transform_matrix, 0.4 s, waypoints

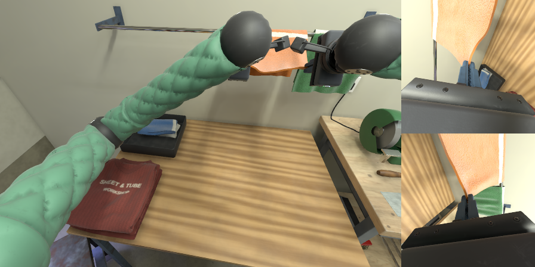R 645 -302 1333, 85 -12 -51, 51 -7 86, 3. L 674 -108 1334, 85 -13 -51, -51 7 -86, 3. Base. Head 0 41. Camera 147 -4 1532, 75 0 -66, 0 -100 0
right matrix: 0.142 0.507 0.850 0.645 0.990 -0.074 -0.121 -0.302 0.002 0.859 -0.513 1.333; gripper: 0.003
left matrix: -0.145 -0.509 0.848 0.674 -0.989 0.067 -0.128 -0.108 0.008 -0.858 -0.514 1.334; gripper: 0.003
base: 0.000 0.000 0.000
head: 0.002 0.716

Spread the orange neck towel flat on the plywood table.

right matrix: 0.141 0.619 0.773 0.620 0.990 -0.088 -0.111 -0.297 -0.001 0.780 -0.625 1.363; gripper: 0.000
left matrix: -0.142 -0.620 0.771 0.648 -0.990 0.085 -0.114 -0.103 0.005 -0.780 -0.626 1.364; gripper: 0.000
base: 0.000 0.000 0.001
head: 0.005 0.717
